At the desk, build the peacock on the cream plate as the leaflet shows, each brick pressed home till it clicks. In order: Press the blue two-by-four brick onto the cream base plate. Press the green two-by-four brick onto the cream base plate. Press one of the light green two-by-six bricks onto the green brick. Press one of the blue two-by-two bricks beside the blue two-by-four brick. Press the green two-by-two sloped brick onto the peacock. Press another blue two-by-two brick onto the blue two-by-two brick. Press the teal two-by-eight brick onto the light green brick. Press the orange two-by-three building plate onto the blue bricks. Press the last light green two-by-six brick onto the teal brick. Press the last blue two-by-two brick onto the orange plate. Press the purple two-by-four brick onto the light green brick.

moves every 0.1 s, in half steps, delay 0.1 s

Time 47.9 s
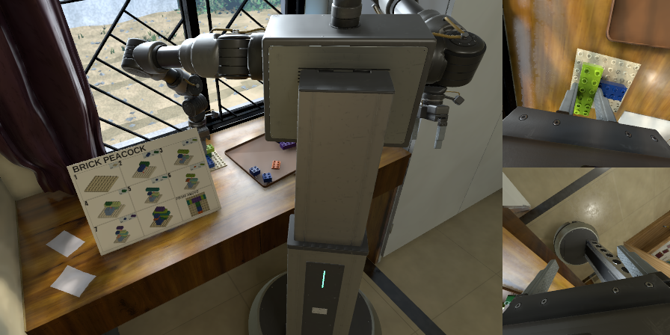C538 R633679497494594465524468408110e599573548 L437721556500600500549500413030e406607526

L500514500
L500520500
L500524500
L500524500
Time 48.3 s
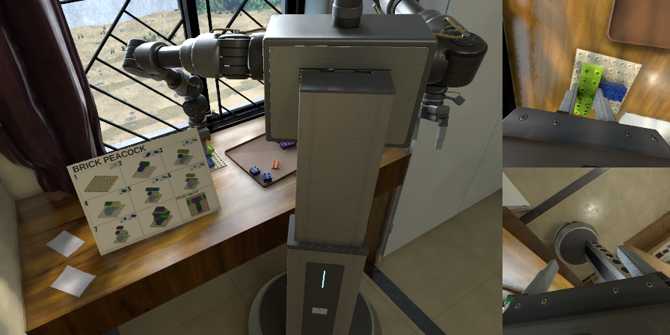C538 R633679497494594465524468408110e599573548 L437722556500600500549501413030e407607526

hold
hold
L498510499
L500502497
L501498498
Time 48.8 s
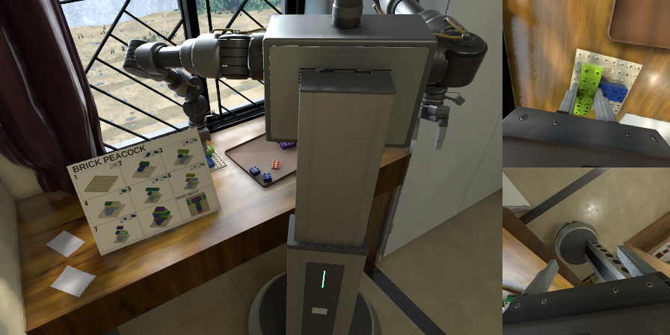C538 R633679497494594465524468408110e599574548 L437722556500600500549500413030e407608526

L500498500500502500517
hold
L501498498500500500500
hold
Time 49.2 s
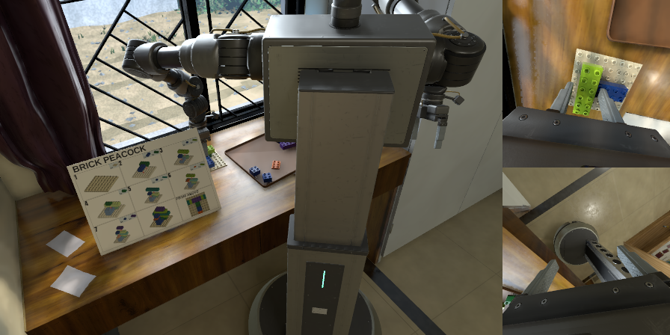C538 R633679497494594465524468408110e599573548 L437722556500600500549500413047e407607526

hold
hold
L504482495
L513464490
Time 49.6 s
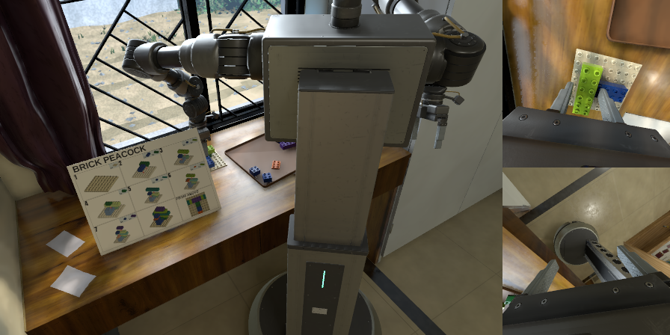C538 R633679497494594465524467408110e599573548 L437722556500600500549500413047e407607526

L537454478500504500500
L561460465500510500500
L581472453500512500500
L595486447500514500500e529510537
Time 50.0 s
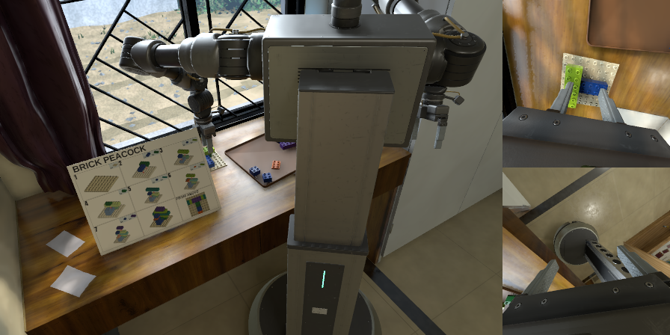C538 R633679497494594465524468408110e599573548 L446714550500600501545501411047e405605525

L602496442500516500500
L602500442498516499500
L601500439498516499500
L602500442500514500500
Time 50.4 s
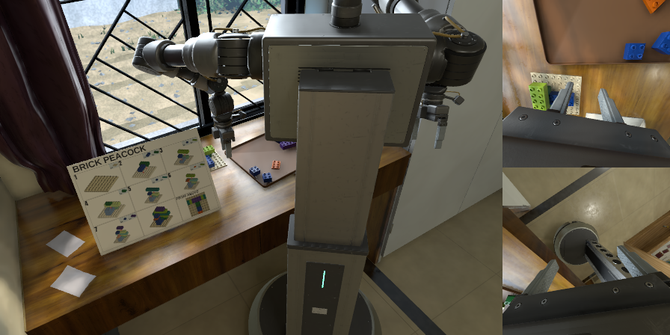C538 R633679497494594465524467408110e599573548 L466713539500600501535500407047e412608533

L603500440500514500500e600544580
L602502442499516502500
L595504447499516502500
L588508449498516499500
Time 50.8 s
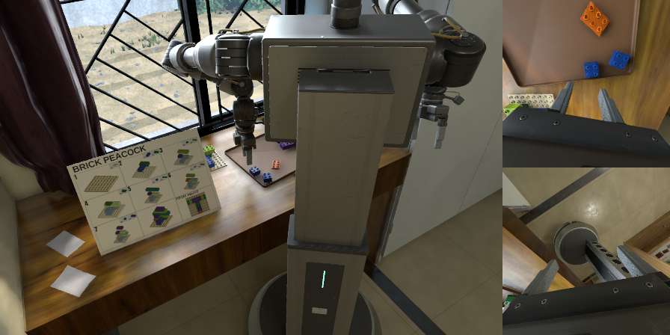C538 R633679497494594465524468408110e599573548 L487713527500600501525501403047e432618549

L573514454498514499500
L555522466500510500500
L534526479500506500500
L518524491
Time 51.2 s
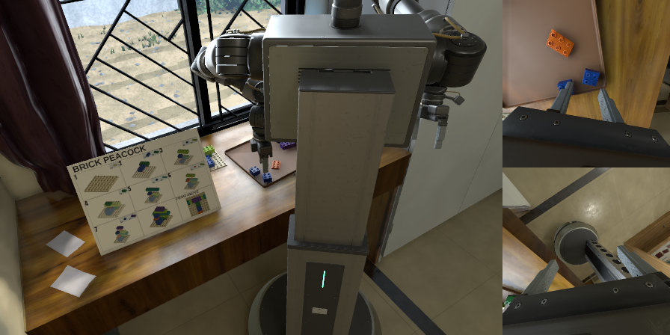C538 R633679497494594465524468408110e599573548 L501716519500600500517500401047e454627557

L505514497
L501506498500500500500
hold
hold
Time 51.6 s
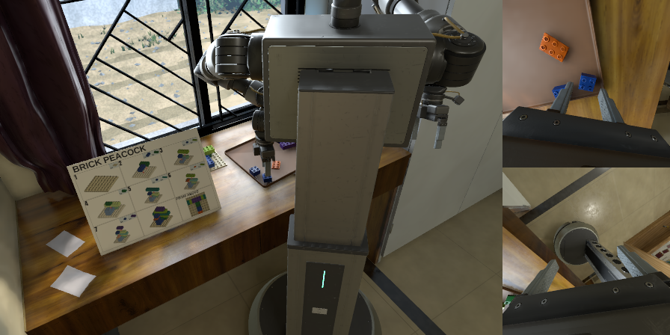C538 R633679497494594465524468408110e599573548 L502719518500600500516500401047e457631556

hold
L501516498500498500500
L504534498
L501536498500498500500
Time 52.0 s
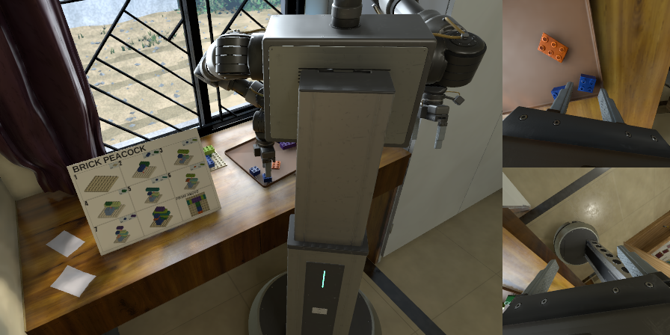C538 R633679497494594465524468408110e599573548 L502721518500600500517500401047e457631555

L500524500500498500500
L500516500
L503512500
hold
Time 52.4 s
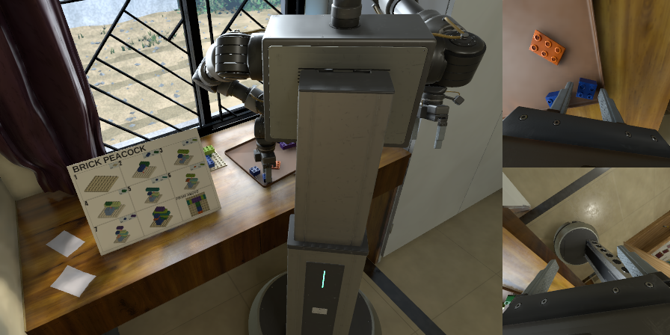C538 R633679497494594465524468408110e599573548 L503726518500600500518500402047e455635553

hold
hold
L500500500500500500460
L500500500500500500460
L500500500500500500460
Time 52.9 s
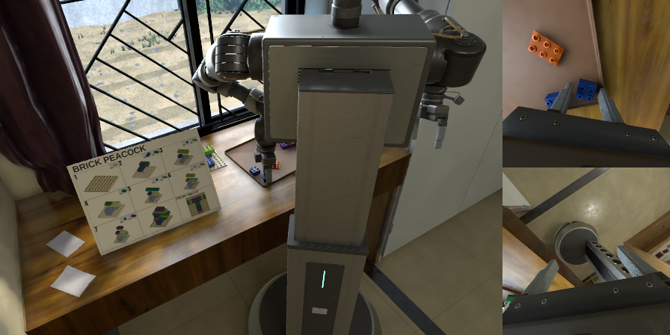C538 R633679497494594465524468408110e599573548 L503727518500600500518500402039e455636552

L500500500500500500468
hold
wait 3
L497482500
L493462502
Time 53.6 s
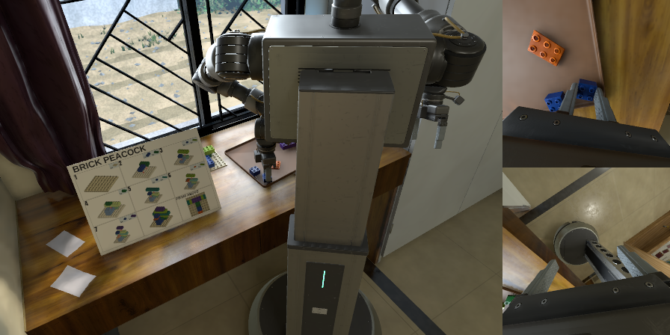C538 R633679497494594465524468408110e599573548 L503726518500600500518500402030e455636552

L482442509500496500500
L467434514500492500500e475440521
L441440523500488500500
L420456532500486500500
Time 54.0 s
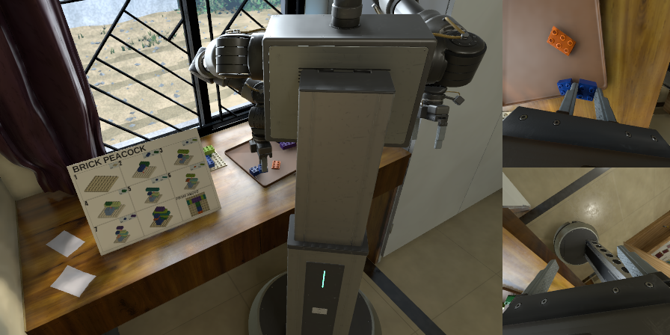C538 R633679497494594465524467408110e599573548 L498714520501600500521500402030e453628556

L405472538499484502500
L399484543500486500500
L399492543500486500500
L400494544500484500500
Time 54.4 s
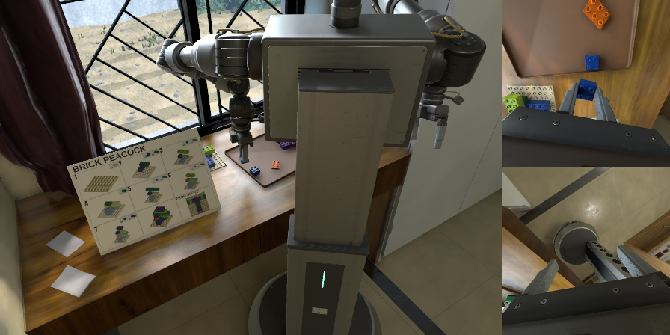C538 R633679497494594465524467408110e599573548 L478709528500600500531500405030e428616547

L401496542500484500500e412452418
L403498541503486500500e427454422
L407504539502486501500
L418512535500486500500
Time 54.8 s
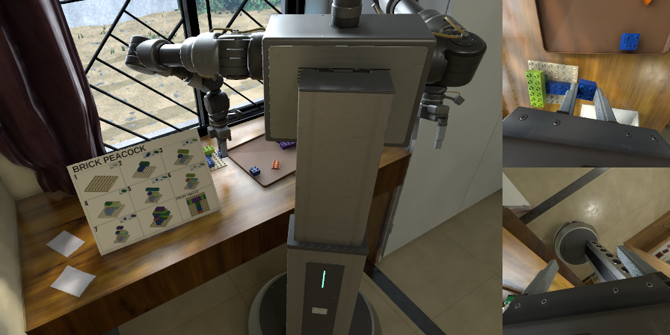C538 R633679497494594465524468408110e599573548 L458709536500600500541500409030e408606529

L434524528500486500500
L452534520502490501500
L473534511502494501500
L489528504
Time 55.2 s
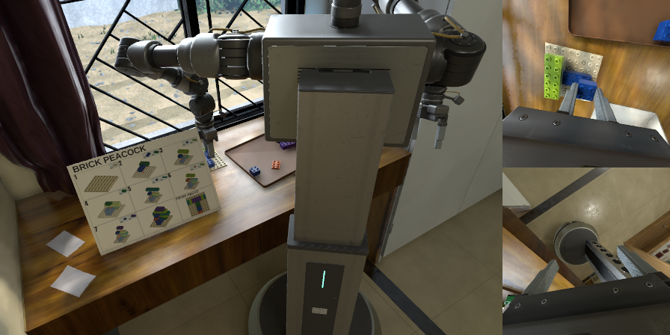C538 R633679497494594465524468408110e599573548 L446714541500600500549500413030e403604521

L499518502
L500512500
hold
L500502500
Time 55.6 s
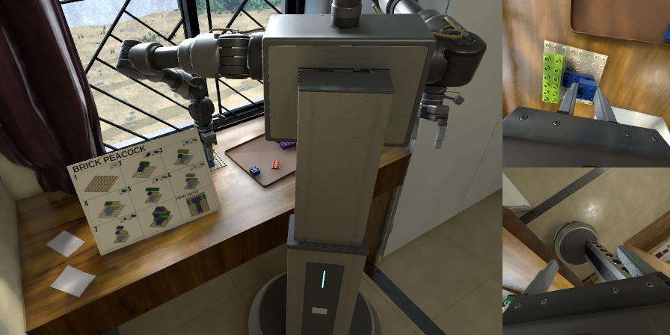C538 R633679497494594465524468408110e599573548 L445718542500600500549500413030e404606522

hold
hold
L501500498
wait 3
L500504500
L500506500
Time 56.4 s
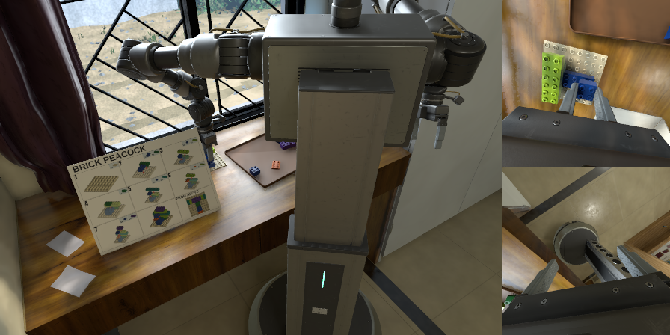C538 R633679497494594465524468408110e599573548 L445718542500600500549500413030e404606522

L500508500499500502500
L500508500
L500508500
L500508500
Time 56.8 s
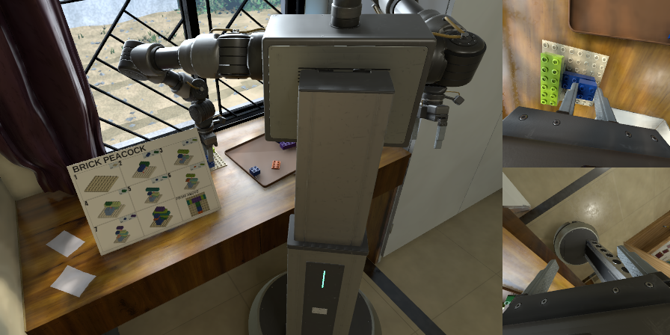C538 R633679497494594465524468408110e599573548 L445720542499600500549500413030e405607523

L500508500
L500510500
L500514500
L500518500
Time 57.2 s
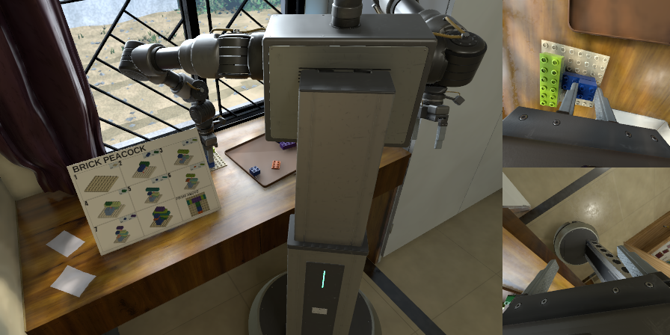C538 R633679497494594465524468408110e599573548 L445721542499600500549501413030e405608523

hold
hold
hold
L500506500
L500500500
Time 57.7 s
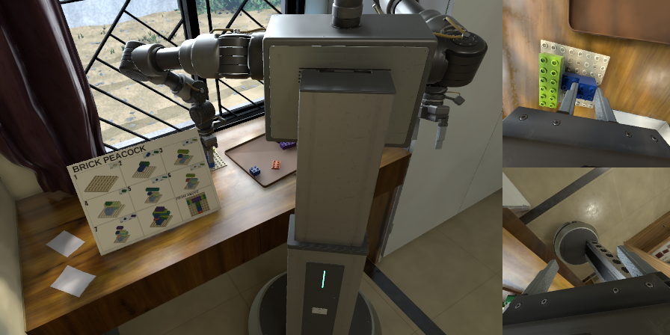C538 R633679497494594465524468408110e599574548 L445721542499600500549500413030e405608523

hold
L500498500500500500517
hold
hold
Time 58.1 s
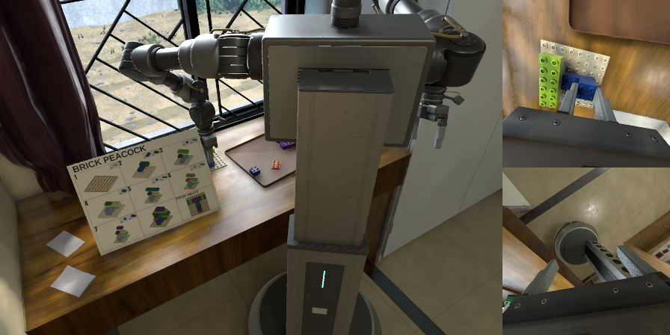C538 R633679497494594465524467408110e599573548 L445721542499600500549500413030e405608523

hold
hold
hold
L507484501
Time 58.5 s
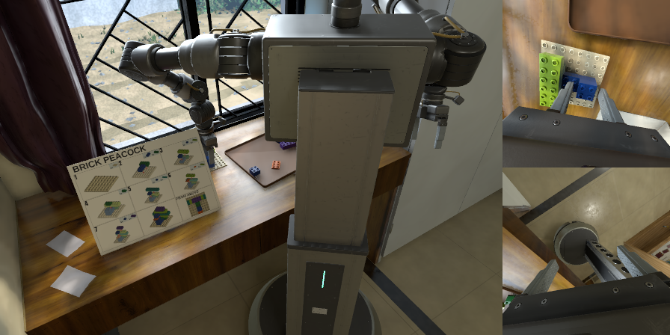C538 R633679497494594465524468408110e599573548 L445721542499600500549500413047e405608523

L519466503500502500500
L545460506500508500500
L572466511500516500500
L597478519500524500500e555508575
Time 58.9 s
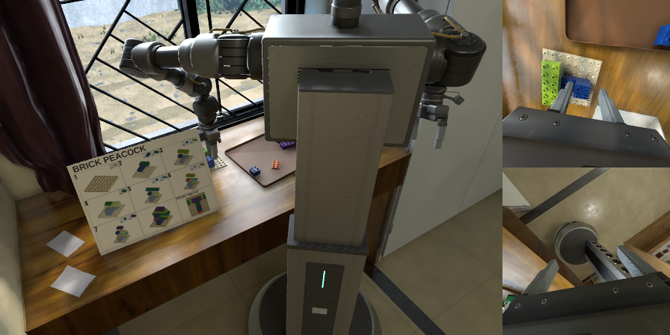C538 R633679497494594465524468408110e599573548 L451715543500600500546500411047e405606524

L608488521500528500500
L615496522500530500500
L614500520500530500500
L612500519500528500500
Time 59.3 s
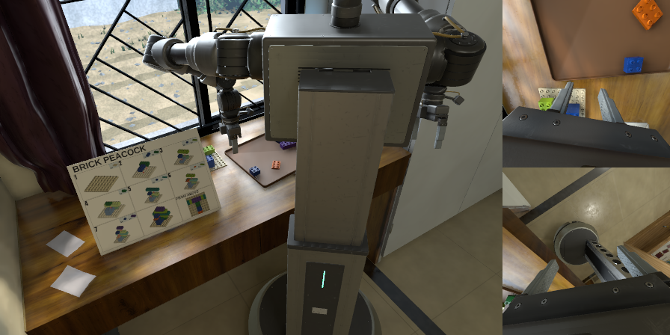C538 R633679497494594465524467408110e599573548 L473713547500600500527500404047e419609540

L614498517500528500500
L612498519497530500500e611510567
L614500520497530500500e616510558
L615500522500530500500e615508550
